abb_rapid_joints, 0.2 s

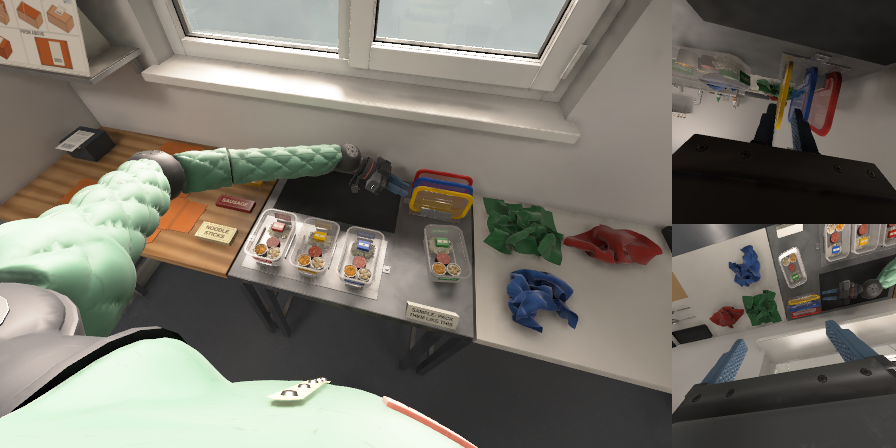R joints 125 49 -102 105 -65 98 -125, 711 -245 1458, 0 0 -100, 0 100 0, 110. L joints 58 36 -83 87 130 -36 -79, 795 -28 914, 1 -91 -42, 100 0 2, 22. Torso joints 823. Head 15 53. Camera 137 18 1573, 57 16 -80, 26 -97 0
T_ROB_R: MoveAbsJ [124.6,49.3,-101.8,104.9,-65.0,98.4,-124.8], vmax, fine, tool0;
T_ROB_R: g_MoveTo 110.0;
T_ROB_L: MoveAbsJ [58.3,35.5,-82.9,87.1,129.7,-36.5,-79.2], vmax, fine, tool0;
T_ROB_L: g_MoveTo 22.1;
Set_torso [823.4];
Set_head [15.0,53.0];

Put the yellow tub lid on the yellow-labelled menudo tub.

T_ROB_L: MoveAbsJ [58.1,33.5,-83.3,85.7,129.1,-36.3,-78.0], vmax, fine, tool0;
